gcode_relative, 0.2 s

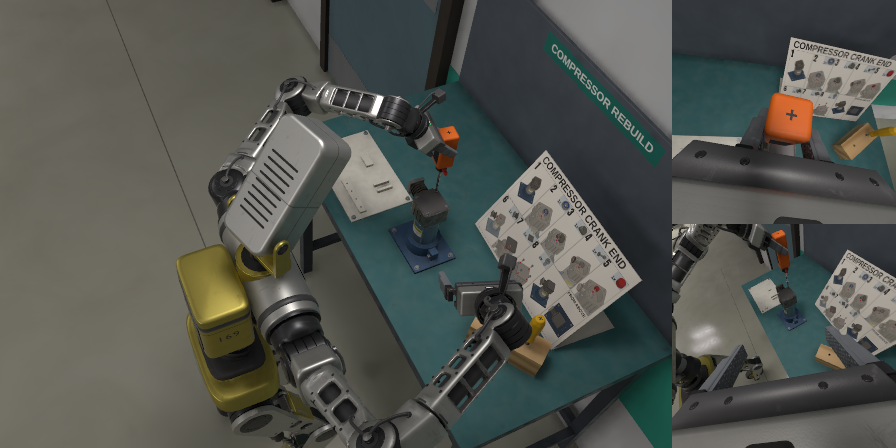R 392 -229 1253, 28 76 -59, 94 -34 0, 110. L 568 152 1171, 71 -11 -69, -15 -99 1, 42. Base. Camera -154 -715 2343, 26 52 -81, 91 -41 3

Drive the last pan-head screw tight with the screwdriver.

T2 G91 G1 X0.0 Y0.0 Z0.0 A0.0 B0.0 C0.0 S31.9
